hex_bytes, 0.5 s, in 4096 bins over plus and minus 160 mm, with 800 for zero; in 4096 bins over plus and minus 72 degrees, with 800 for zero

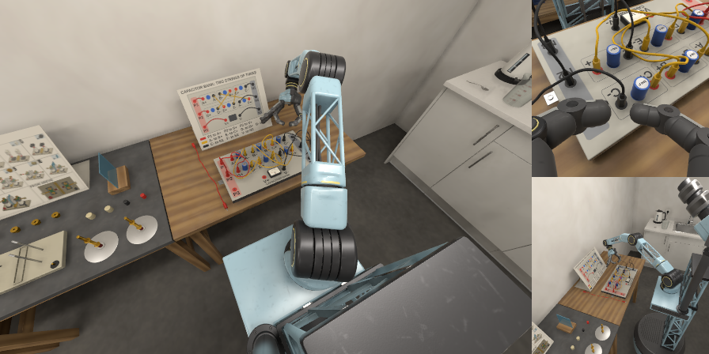R 106 692 787, -13 59 -80, -99 -2 15, 18, tips 0 -22 158, 30 125 156, 0 20 160, -30 125 157. Base. Camera 790, 0 83 56, 100 0 0

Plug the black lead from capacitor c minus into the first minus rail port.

9227E65D09A64F0948E2A800800800800800800800800800800800800800800800
